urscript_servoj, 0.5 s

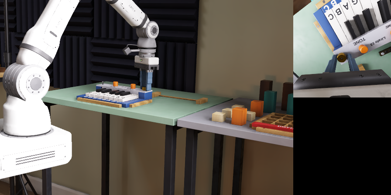R joints -3 25 101 0 54 -167, 581 26 840, -1 0 -100, 17 99 -1, 32. Torso joints 337. Base. Camera -552 -1255 1119, 65 73 -18, 75 -66 3
servoj([-0.0523, 0.4381, 1.7699, -0.0043, 0.9454, -2.9172])
rq_move(182)
set_torso([0.337])
set_base([0.000, 0.000, 0.0000])

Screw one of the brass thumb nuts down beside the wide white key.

servoj([-0.0526, 0.4384, 1.7710, -0.0033, 0.9425, -2.3877])
rq_move(213)
